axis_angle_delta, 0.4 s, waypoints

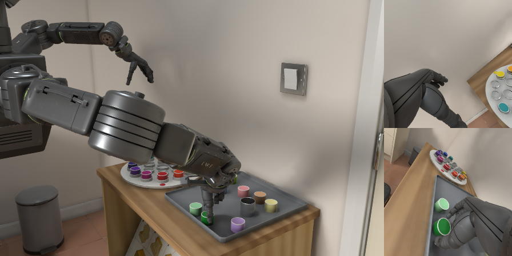R 433 -339 34, 0 0 -100, 49 87 1, 28, tips 13 11 105, 12 67 106, 5 37 62, -8 34 55, -18 33 50. L 535 215 304, 0 0 -100, -100 0 0, 81, tips 13 10 103, 18 -89 104, 3 -90 105, -11 -90 102, -24 -88 86. Base. Camera -52 -960 481, 55 79 -27, 82 -58 -1

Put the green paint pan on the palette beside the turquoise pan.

right position: 0.0 0.0 -0.6; rotation: -0.59 -0.74 0.33 0.1; gripper: 2.8; thumb: 0.0 0.0 0.0; index: 0.0 0.0 0.0; middle: 0.0 0.0 0.0; ring: 0.0 0.0 0.0; little: 0.0 0.0 0.0
left position: 0.0 0.0 0.0; rotation: -0.21 -0.98 -0.01 0.1
base: 0.0 0.0 0.0
